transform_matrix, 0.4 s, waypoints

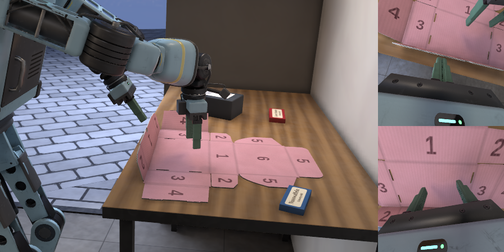R 531 -24 60, 3 1 -100, 25 -97 0, 72. L 374 77 84, 58 0 -81, 2 -100 1, 0. Base. Camera 529 -1164 480, -1 95 -32, 100 3 5
right matrix: 0.968 0.249 0.034 0.531 0.248 -0.969 0.005 -0.024 0.034 0.003 -0.999 0.060; gripper: 0.072
left matrix: 0.814 0.017 0.580 0.374 0.020 -1.000 0.002 0.077 0.580 0.010 -0.814 0.084; gripper: 0.000
base: 0.000 0.000 0.000

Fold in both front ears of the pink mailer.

right matrix: 0.918 -0.362 0.159 0.500 -0.366 -0.931 -0.007 -0.073 0.151 -0.052 -0.987 0.106; gripper: 0.063
left matrix: 0.710 0.473 0.522 0.378 0.484 -0.866 0.126 0.106 0.511 0.163 -0.844 0.105; gripper: 0.025
base: 0.000 -0.001 0.000
